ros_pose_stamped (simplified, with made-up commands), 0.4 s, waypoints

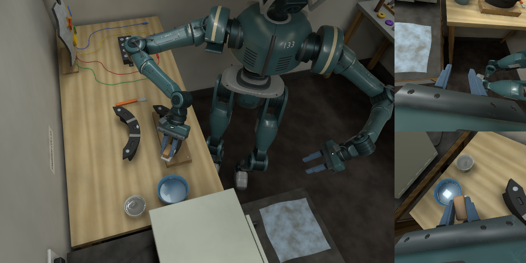R 502 -297 154, 60 -11 -79, -19 -98 -1, 24. L 411 241 126, 18 -69 -70, -97 -24 -1, 40. Base. Camera 1070 -121 1139, -57 -7 -82, -21 98 6
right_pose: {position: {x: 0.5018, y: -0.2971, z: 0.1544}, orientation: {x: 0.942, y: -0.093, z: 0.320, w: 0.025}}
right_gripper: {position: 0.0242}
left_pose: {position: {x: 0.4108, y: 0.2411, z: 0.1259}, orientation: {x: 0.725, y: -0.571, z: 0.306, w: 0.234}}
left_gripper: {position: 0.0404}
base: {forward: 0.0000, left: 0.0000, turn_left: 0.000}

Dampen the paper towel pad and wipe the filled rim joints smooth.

right_pose: {position: {x: 0.5016, y: -0.2967, z: 0.1547}, orientation: {x: 0.942, y: -0.093, z: 0.320, w: 0.026}}
right_gripper: {position: 0.0003}
left_pose: {position: {x: 0.4106, y: 0.2414, z: 0.1260}, orientation: {x: 0.725, y: -0.571, z: 0.307, w: 0.233}}
base: {forward: -0.0417, left: 0.0592, turn_left: -0.182}
